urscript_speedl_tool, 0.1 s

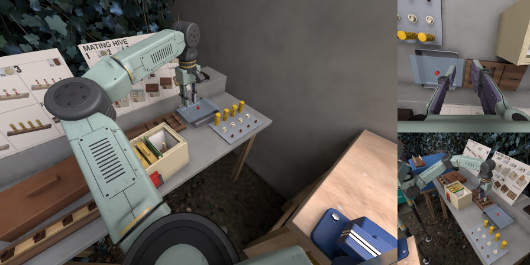R -40 365 539, 1 100 -1, -76 0 -65, 34. Base. Camera 548, 0 73 69, 100 0 0

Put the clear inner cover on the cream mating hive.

speedl(in_tool([-0.139, -0.214, 0.041, 0.01, -0.04, 0.14]), a=5)
rq_move(183)
set_base([0.000, 0.000, 0.00])
